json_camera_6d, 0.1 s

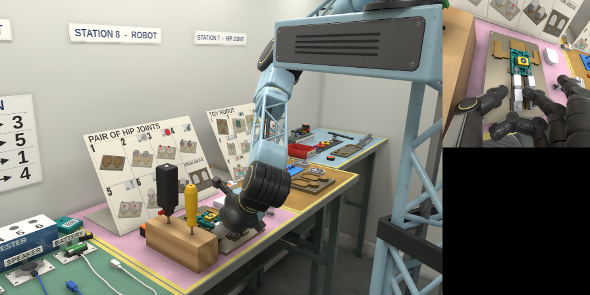R 15 213 975, -28 50 82, 68 -50 53, 27, tips 0 -28 176, 30 90 178, 0 22 179, -30 -25 119. Camera 510, 1 -96 -27
{"arm": {"position": [0.015, 0.213, 0.975], "rotation": [-0.679, -0.707, 0.197, 0.679, -0.504, 0.534], "gripper": 0.027, "thumb": [0.000, -0.028, 0.176], "index": [0.030, 0.090, 0.178], "middle": [0.000, 0.022, 0.179], "ring": [-0.030, -0.025, 0.119]}}

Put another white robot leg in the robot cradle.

{"arm": {"position": [0.015, 0.212, 0.975], "rotation": [-0.680, -0.707, 0.196, 0.678, -0.503, 0.536], "gripper": 0.022, "thumb": [0.000, -0.027, 0.176], "index": [0.030, 0.090, 0.178], "middle": [0.000, 0.018, 0.177], "ring": [-0.030, -0.025, 0.119]}}
